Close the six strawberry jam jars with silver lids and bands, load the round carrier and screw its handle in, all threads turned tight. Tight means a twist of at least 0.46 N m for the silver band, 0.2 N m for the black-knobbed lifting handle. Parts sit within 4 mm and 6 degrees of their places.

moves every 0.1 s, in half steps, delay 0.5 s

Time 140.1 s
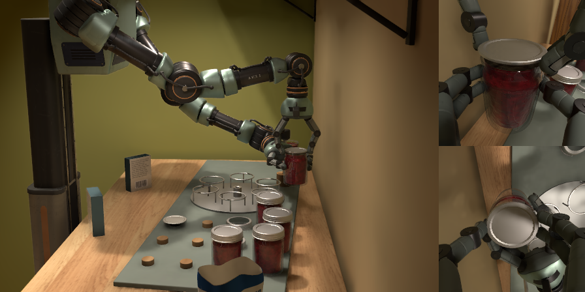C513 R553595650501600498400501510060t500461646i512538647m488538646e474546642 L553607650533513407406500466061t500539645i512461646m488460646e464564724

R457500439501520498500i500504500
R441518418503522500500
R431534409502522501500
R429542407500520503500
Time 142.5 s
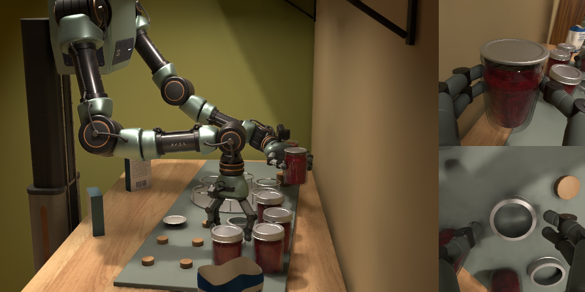C513 R506632587500600500420500560077t500452646i512547647m488546646e427574597 L553607650533513407406500466061t500539645i512461646m488460646e464564724

R499520504
R497516503
R497512503498502499500
hold
hold
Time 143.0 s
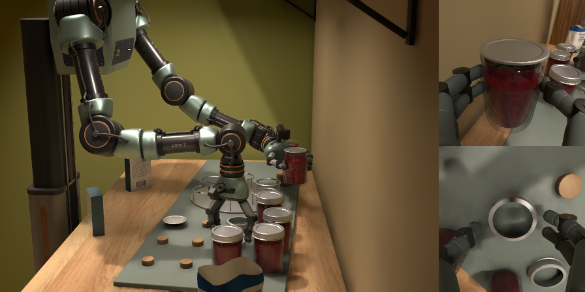C513 R506633587500600500420500559077t500452646i512547647m488546646e427574598 L553607650533513407406500466061t500539645i512461646m488460646e464564724

hold
hold
hold
R499498502
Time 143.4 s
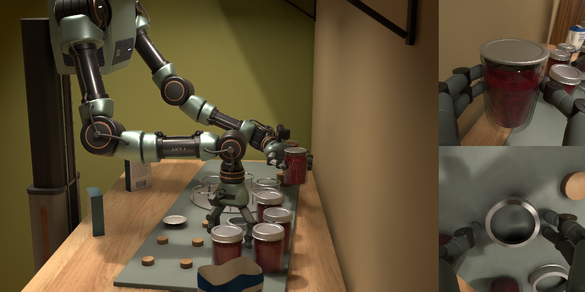C513 R506637588500600500420500560077t500452646i512547647m488546646e427574599 L553607650533513407406500466061t500539645i512461646m488460646e464564724

R500498503
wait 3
R496498499t500505500i500495500m500495500
hold
Ri500495500m500495500
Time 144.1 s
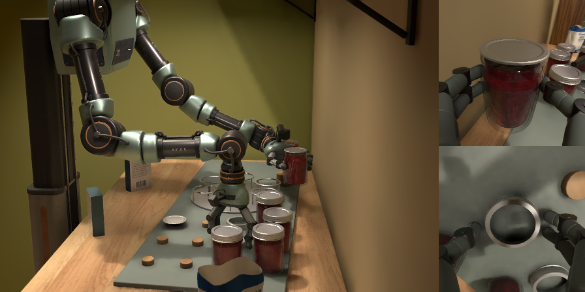C513 R507637588500600500420500560077t500452646i512547647m488546646e427574599 L553607650533513407406500466061t500539645i512461646m488460646e464564724

Rt500504500i500495500m500495500
Rt500499500i500495500m500495500
Rt500500499i500499500m500499500
Rt500511498i500493499m500493499
Rt500524496i500486498m500486498
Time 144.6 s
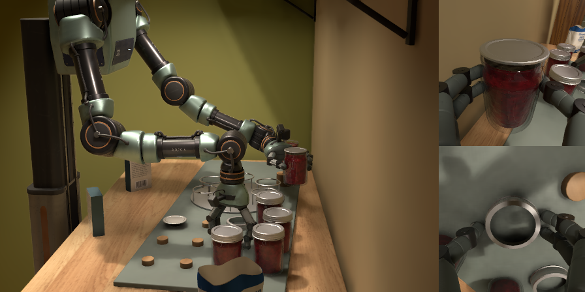C513 R507637587500600500420500560069t500456646i512543647m488542646e427574599 L553607650533513407406500466061t500539645i512461646m488460646e464564724

R497494500t500530494i500479497m500479497
R497480503500496500500
R502462507500494500500t500529493i500476496m500477496
R513434522500492497500
R527408536500488497500
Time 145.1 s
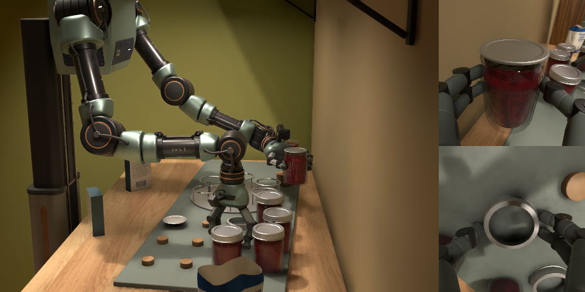C513 R507637587500600500420500560066t500457645i512540647m488540646e427574599 L553607650533513407406500466061t500539645i512461646m488460646e464564724

R539402550500486497500
R551406560500484497500
R560418568498484496500
R568424572500484494500
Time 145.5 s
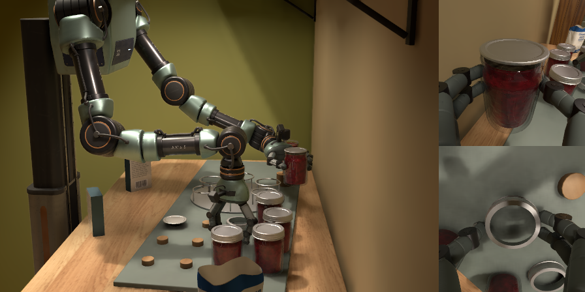C513 R507632588500600500418501558064t500459645i512540647m488540646e428574599 L553607650533513407406500466061t500539645i512461646m488460646e464564724

R571430577500484497500
R571436580500484497500
R569440583498484499500
R566442586498482499500
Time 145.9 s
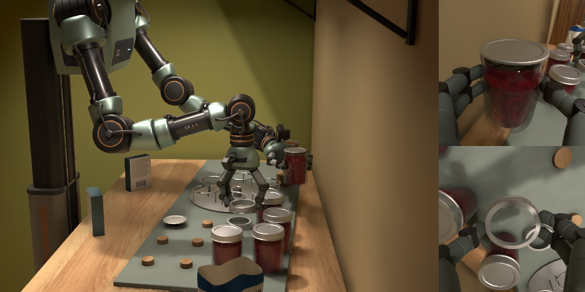C513 R517612599503600500413503548064t500459645i512540647m488540646e440573608 L553607650533513407406500466061t500539645i512461646m488460646e464564724

R561446589497482500500
R557450594499482502500
R548458591499484504500
R539466586499484504500
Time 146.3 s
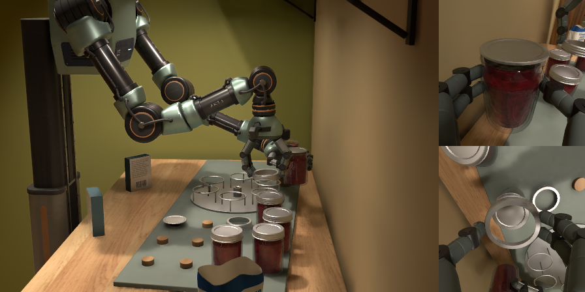C513 R533597616506600500407505537064t500459645i512540647m488540646e457565624 L553607650533513407406500466061t500539645i512461646m488460646e464564724

R528482572499484504500
R518498555500486503500
R508510531500490500500
R502514513500494500500
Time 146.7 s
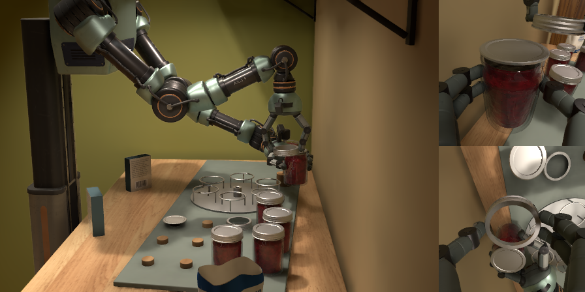C513 R547587635504600499403504524064t500459645i512540647m488540646e470552637 L553607650533513407406500466061t500539645i512461646m488460646e464564724

R497510503
hold
R496498499501500498500
L496496502
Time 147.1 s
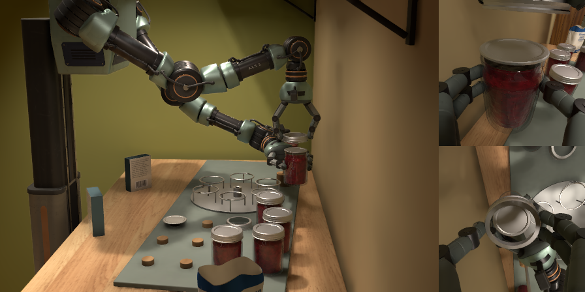C513 R553584649501600498401501514064t500459645i512540647m488540646e475544643 L553607650533512407406500466061t500539645i512461646m488460646e464564724

hold
hold
hold
hold
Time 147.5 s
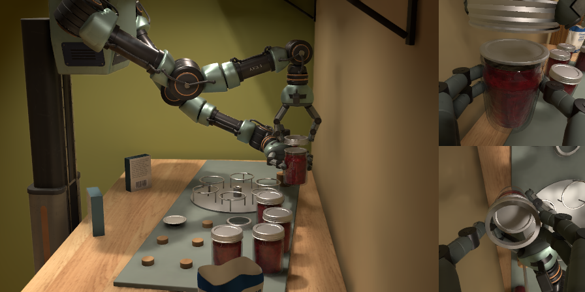C513 R553586650501600498401501512064t500459645i512540647m488540646e475544643 L553607650533513407406500466061t500539645i512461646m488460646e464564724

R496498499
hold
R496498499
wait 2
R497504500
R497512500
R497518500
R497520500
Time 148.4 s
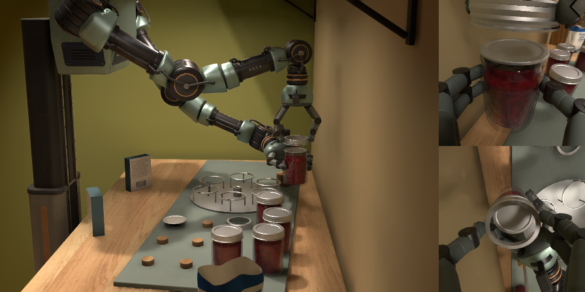C513 R553586650501600499401501512064t500459645i512540647m488540646e474545643 L553607650533513407406500466061t500539645i512461646m488460646e464564724

R496522502
R496518502
R497510500
R496506499
hold
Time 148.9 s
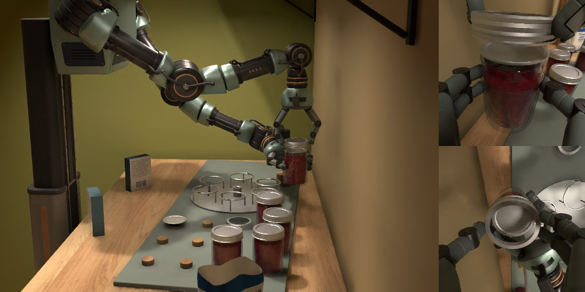C513 R553589650501600499401501512064t500459645i512540647m488540646e474545643 L553607650533513407406500466061t500539645i512461646m488460646e464564724

hold
R497498500
hold
R497498500500504500500
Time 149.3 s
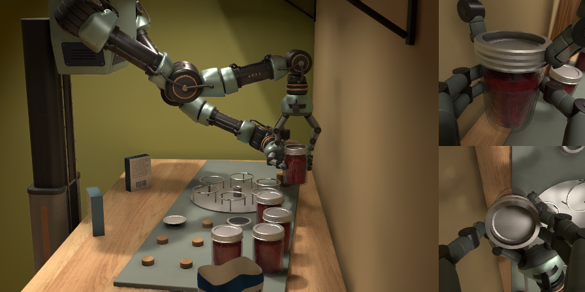C513 R553593650501600499401501512064t500459645i512540647m488540646e474546642 L553607650533513407406500466061t500539645i512461646m488460646e464564724

R497498500500524500500
R497500500500548500500
R497500500498566499500
R496500499500576497500
R496500499501580498500
R496500499501578498500
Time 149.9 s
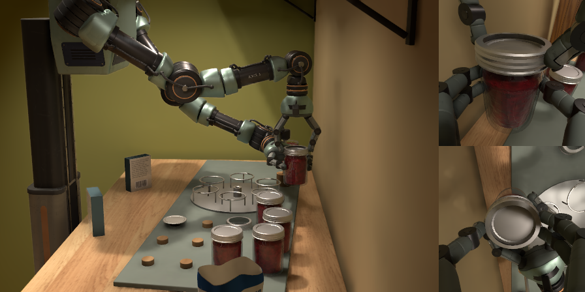C513 R553594650501600499401501515064t500459645i512540647m488540646e474546642 L553607650533513407406500466061t500539645i512461646m488460646e464564724

R496500499501580498500
R497500500501578498500
R497500500500578500500
R496500499500578500500
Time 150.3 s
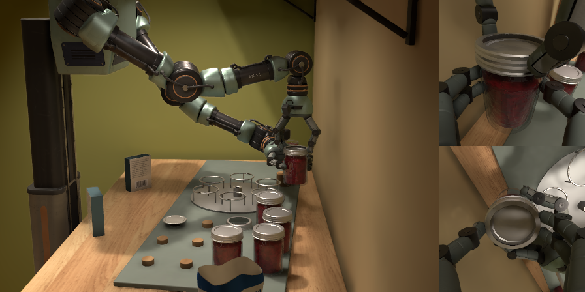C513 R553594650501600498421502561064t500459645i512540647m488540646e474546642 L553608650533513407406500467061t500539645i512461646m488460646e464564724

R496500499501580498500
R496500499501580498500
R496500499501580498500
R496500499501580498500
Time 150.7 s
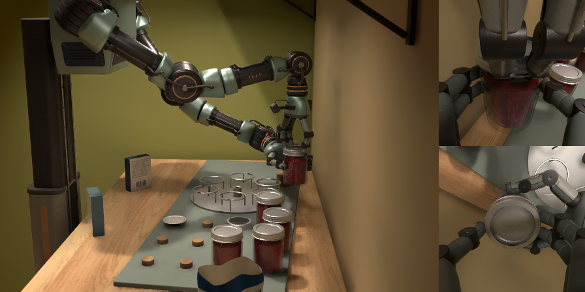C513 R553594650501600499462501592064t500459645i512540647m488540646e474546642 L553608650533513407406500467061t500539645i512461646m488460646e464564724

R496500502500580497500
R496500502500580497500
R496500502501578498500
R497500500501580498500
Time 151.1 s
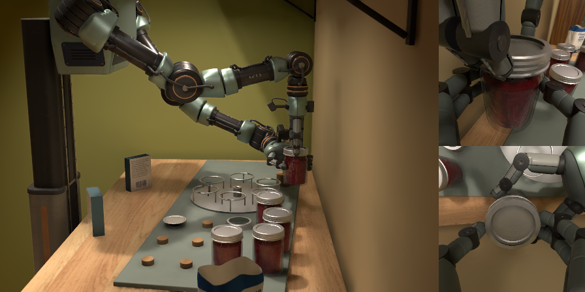C513 R553594650500600499526501597064t500459645i512540647m488540646e474546642 L553607650533513407406500467061t500539645i512461646m488460646e464564724

R497498500501578498500
R497500500501578498500
R496500502501578498500 L494496500500500500500
R496500502501578498500
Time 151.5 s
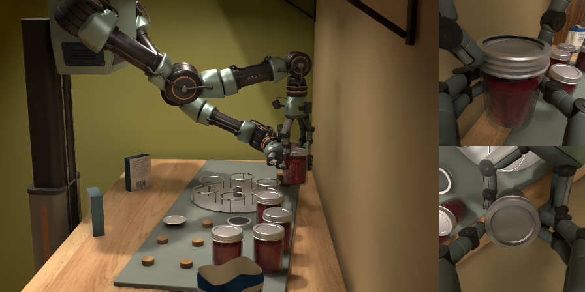C513 R553594650501600499576500565063t500459645i512540647m488540646e473547642 L553607650533513407406500466061t500539645i512461646m488460646e464564724

R496500502501580498500
R497500500501580498500
R497500500500580500500
R497498500500580500500
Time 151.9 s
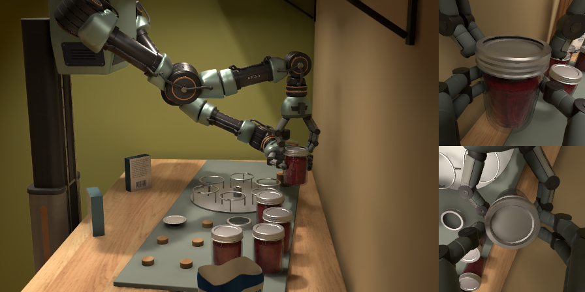C513 R553594650501600499598499519063t500459645i512540647m488540646e473547642 L553607650533513407406500466061t500539645i512461646m488460646e464564724

R497498500500578497500
R497500500500578497500
R496500502501580498500
R499498502501580498500
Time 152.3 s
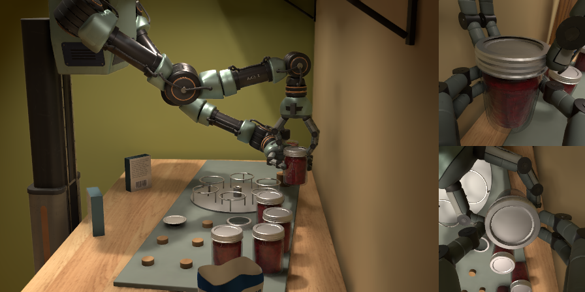C513 R553594650501600499589498454063t500459645i512540647m488540646e473547642 L553607650533513406406500467061t500539645i512461646m488460646e464564724

R499498502501580498500
R499500502501580498500 L497496500t500464489i500531492m500531492
R497500500501578498500
R497500500501574498500
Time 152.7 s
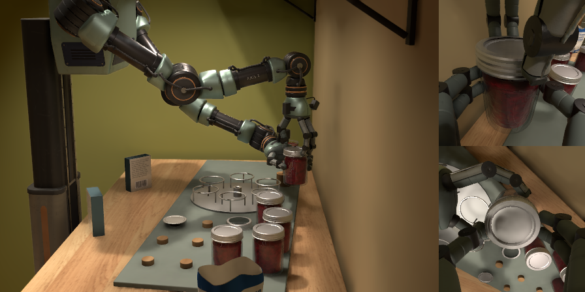C513 R553595650501600499548498412063t500459645i512540647m488540646e473547643 L553607650533513406406500467061t500539645i512461646m488460646e464564724

R497500500500566500500
R497500500500556500500
R497500500500544497500
R497500500500536497500
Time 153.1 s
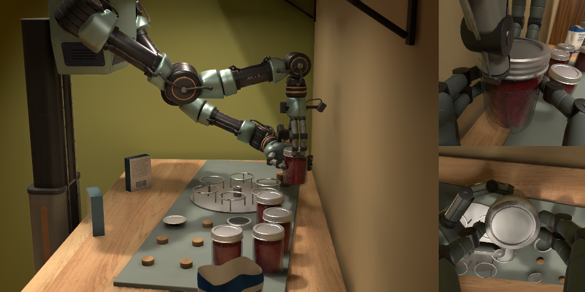C513 R553595650501600499490499400063t500459645i512540647m488540646e473547643 L553608650533513406406500467061t500539645i512461646m488460646e464564724

R497500500500534500500
R497500500500536500500
R497500500501536498500
R497500500501530498500
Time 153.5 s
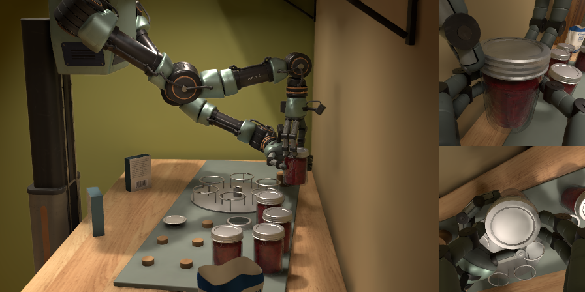C513 R553595650501600498450499413063t500459645i512540647m488540646e473546643 L553608650533513406406500467061t500539645i512461646m488460646e464564724

R496498499500490500500 L497496500500498500500
Lt500466490m500533491
R497498500
hold
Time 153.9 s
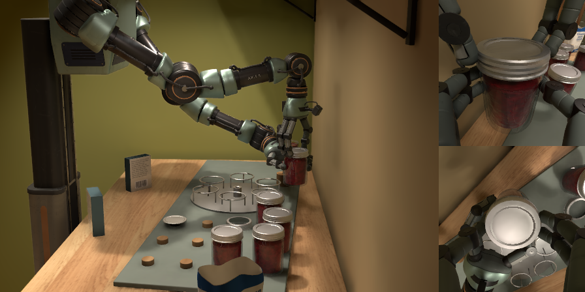C513 R553595650501600498428499431064t500459645i512540647m488540646e473547643 L552608650532513406405500468061t500538645i512460647m488460647e465563724

hold
R497496500t500533492i500473494m500473494 Lt500480496i500518497m500518497
Rt500536490i500470493m500471493 L496494502t500498500i500502500m500502500
R497494500m500470493 L496492502t500501500i500499500m500499500
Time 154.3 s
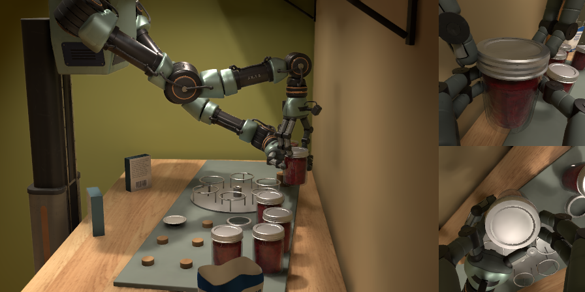C513 R553595650501600498429499429064t500459645i512540647m488540646e473547643 L552608650531513406405500469061t500538645i512460647m488460646e466563724

R497494497500500500500t500537490 L495492503t500502500i500498500m500498500
R496498486500494500500 L491498513t500503500i500497500m500497500
R491504471500484500500 L485502529t500508500i500494500m500493500
R466512457503474500500 L474504557500496500500t500508500m500495500
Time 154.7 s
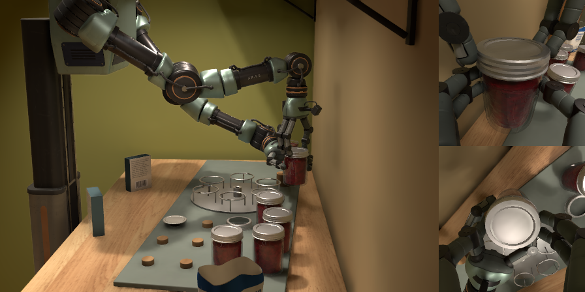C513 R553595650501600498429499429063t500460645i512540647m488540646e473546643 L552607650532513406405500468062t500539645i512460647m488459647e465563724

R440518451504466501500 L462506581500494500500t500506500i500497500
R419524454504464501500 L454506600498488499500t500502501
R410526457504464498500 L451506609497482497500
R406530459503464497500 L452508611498476499500t500499500
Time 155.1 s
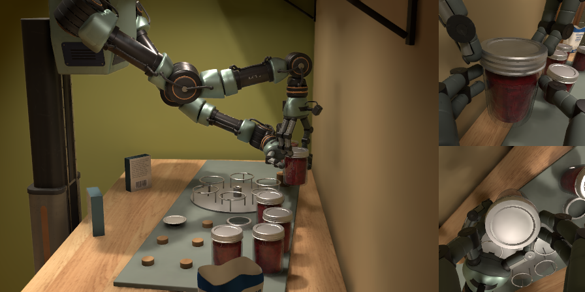C513 R553595647501600498433499426063t500460645i512540647m488539646e473548641 L551607653532513406405500468071t500544645i512456647m488456647e462566725

R406530456501462498500 L455512614497472500500
R407530449501458498500 L460512614497468500500
R412526440500456497500 L465512615498466499500
R422518428498452496500 L472510616500462500500
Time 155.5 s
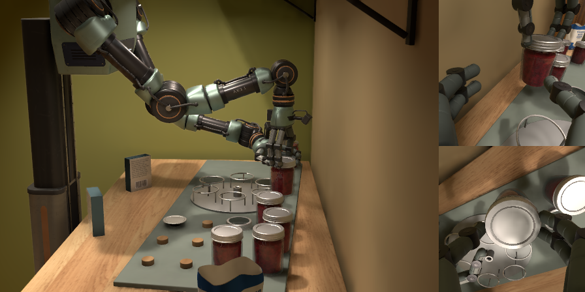C513 R540600638501600501451502413063t500460645i512540647m488540646e464559638 L544609670538513409408500461079t500549645i512453647m488453647e449574732

R437508417497450497500 L479510614500458500500
R453500404496448499500 L488512619500454500500
R468494399494448500500 L496512618500454500500
R481490399496448502500 L506512616500454500500
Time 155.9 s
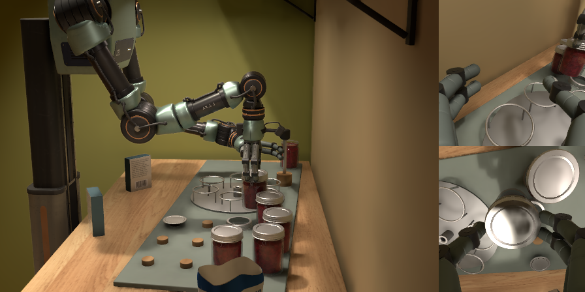C513 R518607626503600503484504401063t500460645i512540647m488539646e440575630 L535612699560512421420500440078t500548645i512453647m488453647e424580749

R490488407496452505500 L514512612500454500500
R496500422496456505500 L521512605500458500500
R497518442499460504500 L523512593501462498500
R496532468500470503500 L523510586501466498500
